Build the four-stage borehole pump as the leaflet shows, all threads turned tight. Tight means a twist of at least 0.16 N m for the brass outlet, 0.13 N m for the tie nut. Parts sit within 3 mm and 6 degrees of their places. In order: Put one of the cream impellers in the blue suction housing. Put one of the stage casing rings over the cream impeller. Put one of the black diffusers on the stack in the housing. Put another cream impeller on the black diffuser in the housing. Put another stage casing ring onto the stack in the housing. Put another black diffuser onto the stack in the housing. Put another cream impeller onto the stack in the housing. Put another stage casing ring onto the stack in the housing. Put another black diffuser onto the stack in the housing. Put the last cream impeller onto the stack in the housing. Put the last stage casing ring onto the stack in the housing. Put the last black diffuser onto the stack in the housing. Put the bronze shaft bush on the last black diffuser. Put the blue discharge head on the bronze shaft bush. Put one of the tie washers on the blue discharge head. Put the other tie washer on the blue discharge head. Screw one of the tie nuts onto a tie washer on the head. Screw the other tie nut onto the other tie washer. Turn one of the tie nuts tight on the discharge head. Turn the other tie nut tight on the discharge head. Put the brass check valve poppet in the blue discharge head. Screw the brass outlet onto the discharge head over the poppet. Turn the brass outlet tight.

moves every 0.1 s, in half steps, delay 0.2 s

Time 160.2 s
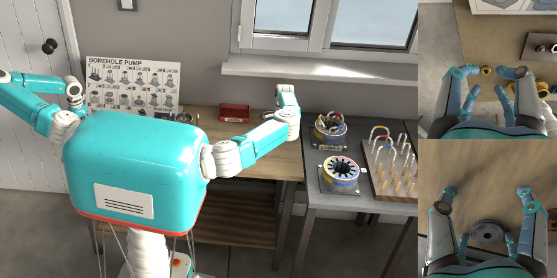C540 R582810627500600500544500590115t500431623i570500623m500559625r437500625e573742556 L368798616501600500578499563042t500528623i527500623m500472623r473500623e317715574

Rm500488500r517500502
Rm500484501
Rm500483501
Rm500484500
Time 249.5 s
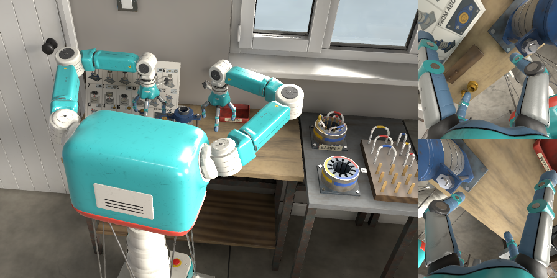C540 R515769602499600500599501490101t500443623i595500609m500557623r405500609e572717556 L444767609500600500599500490100t500557623i596500609m500444623r403500608e373715613

R488498447 L513498550
R518498460 L479496537
R539498508t500494499 L458498489t500508500
R512496536t500498500 L488496462t500503500
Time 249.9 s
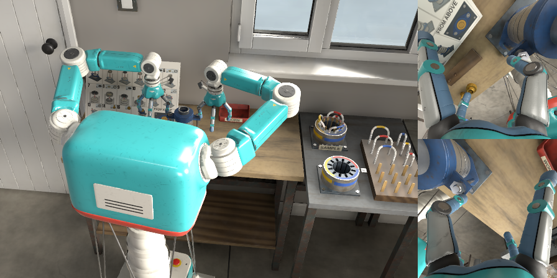C540 R510769600500600501599500490096t500448623i595500609m500557623r405500609e570717558 L449767611499600500599501489094t500551623i596500609m500444623r403500608e377716613

R470496535 L529496461t500501500
R466498490 L533498508t500499500
R486498448t500501500 L513498550
R516498460 L479496539
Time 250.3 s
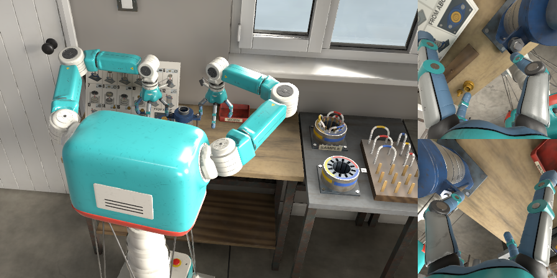C540 R511769605500600501600500490100t500444623i595500609m500557623r405500609e568718560 L448767606500600500599500489100t500557623i596500609m500444623r403500608e376715613

R539498508t500494499 L458500489t500507499
R512498536t500498500 L486498462
R470496535e465496532 L529496461t500501500e533490501
R466498490 L535498507e536496503
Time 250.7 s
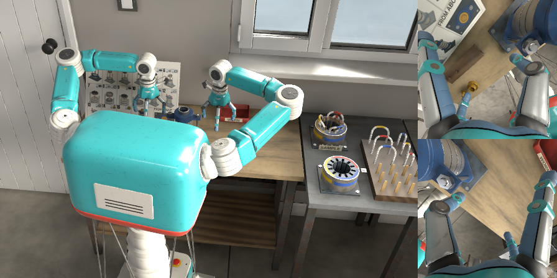C540 R514769601499600500600501490100t500444623i595500609m500557623r405500609e572718556 L444767610500600500599500490099t500556623i596500609m500444623r403500608e373716613

R488498447t500501500 L513498548e511502501
R518498458 L479496539
R545498505t500494499 L455498495t500508499
R537498515t500498500 L462498483t500502500
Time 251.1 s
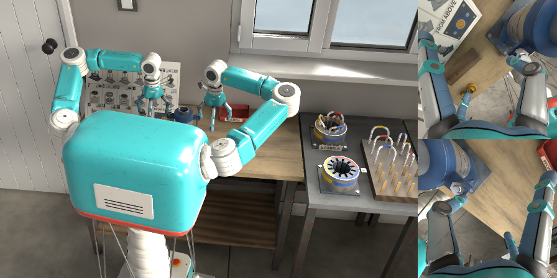C540 R510769599500600501599501490097t500446624i595500609m500557623r405500609e570717558 L448767611500600500599500489096t500553624i596500609m500444623r403500608e377715613

L485496492
hold
hold
hold
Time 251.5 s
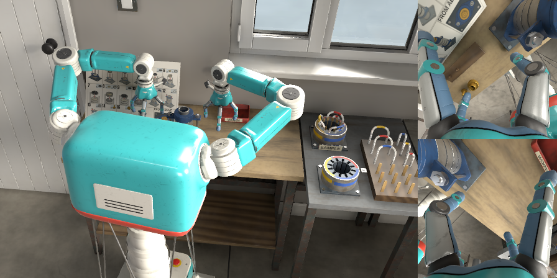C540 R516769601499600500600501490101t500443623i595500609m500557623r405500609e573717555 L442767609500600500599500490100t500557623i596500609m500444623r403500608e371715612

R499496498
R486496510 L513498486
R463496531 L534498466
R458498513 L540498485
R473498462 L526498536
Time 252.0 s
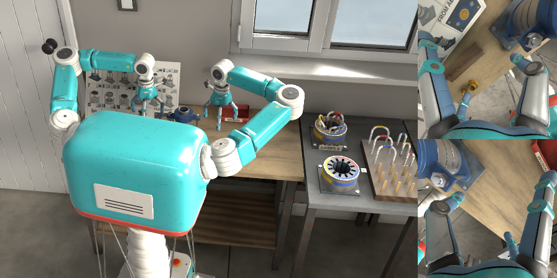C540 R516769602500600500600501490101t500443623i595500609m500557623r405500609e572717556 L443767609500600500600500490100t500557624i596500609m500444623r403500608e372715613

R502498448 L498496546
R532500481t500493499 L464498520t500509499
R545498515 L455500485
R525496510 L475496486t500501500
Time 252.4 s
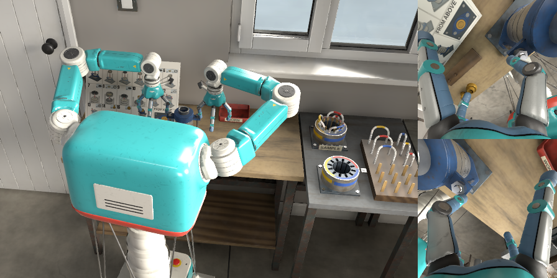C540 R511769599500600501599500490098t500445624i595500609m500557623r405500609e570717558 L448767611500600500599500489097t500554624i596500609m500444623r403500608e376716613

R506496500
Rt500501500 Lt500499500
hold
hold
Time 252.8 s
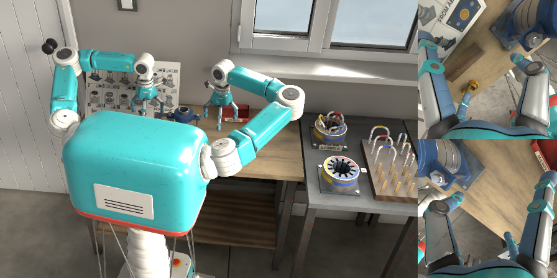C540 R517769601499600500600501490101t500443623i595500609m500557623r405500609e573718555 L443767609500600500599500490101t500557623i596500609m500444623r403500608e371715612

R493484498508474500500t500505500i501500499m500495500r499500499 Lt500496500m500504500
R485472500516448500500t500512500m500487500 Lt500488500m500511500
R477470498521430503500e506490490 Lm500511500
R469474500524418506500t500508500m500487500 Lt500492500m500511500
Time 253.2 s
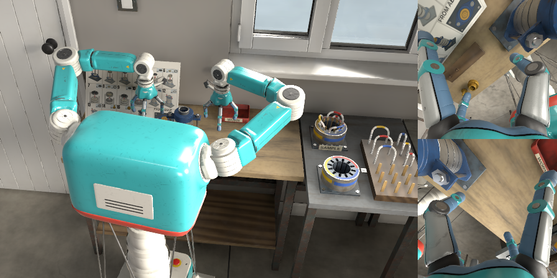C540 R516768601499600503600501498099t500444623i595500609m500556623r405500609e573717555 L443767609500600500599500490099t500556623i596500609m500444623r403500608e371715612

R466480503525414510500t500504500m500488500 L499498498t500496500m500512500
R464486504524412512500t500503500m500488500 Lt500497500m500512500
R464492504521412517500t500505500m500488500 Lt500495500m500512500
R464494504516412521500t500511500m500488500 Lt500490500m500512500
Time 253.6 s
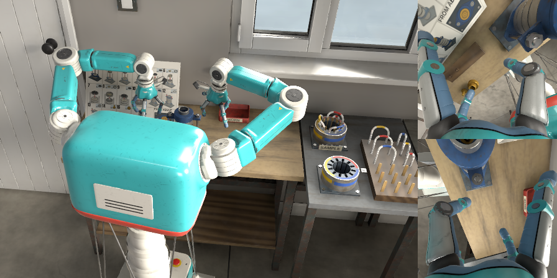C540 R509763602489598517584501554072t500456623i595500610m500541623r405500610e575717553 L442767609500600500599500490074t500545623i596500609m500457623r403500608e371715612

R466500505512412522500t500512500m500488500 Lt500488500m500513500
R469506506510414522500t500512500m500490500 Lt500488500m500512500
R476510504506428521500t500512500m500495500e488540518 Lt500487500m500506500
R486510502502446516500t500505500 Lt500495500m500503499
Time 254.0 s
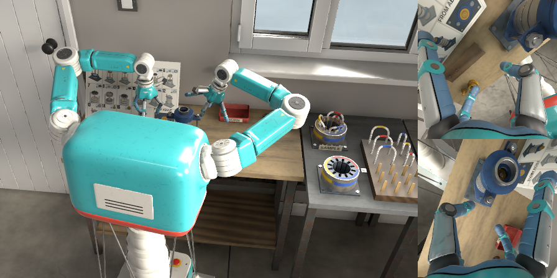C540 R502762603466593514540500592053t500463623i595500610m500529623r405500610e577726553 L443767609500600500599500490055t500537623i596500609m500469624r403500608e371715612

R494506500503470510500t500507497i500500499m500487495r500500499 Lt500495498i499500501m500509497r502500501
R498500499501490504500t500503500i501500499m500498500r499500499 Lt500496500i500500499m500502500r501500500
R499498498500498500500t500507498i501500499m500491497r499500499 Lt500495499i499500500m500505499r501500501
Rt500515494i499500500m500482490r501500500 Lt500491497i496500503m500510495r502500502
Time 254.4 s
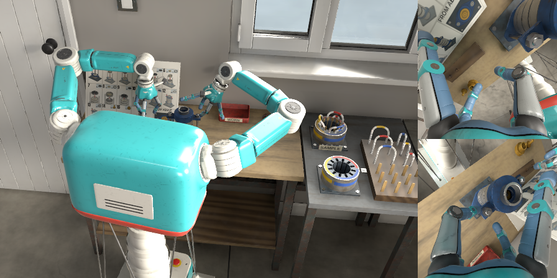C540 R497765604450587497493500600034t500475623i595500610m500523623r405500610e574733556 L442767609500600500599500490034t500525623i596500609m500478623r403500608e371716612

Rt500499500i503500498m500501500r497500497 Lt500499500i501500499m500501500r499500500
Rt500496503m500509504 Li501500500m500496502
Ri503500497r494500495 Lt500503502i502500499
Ri503500497r497500497 Li501500499
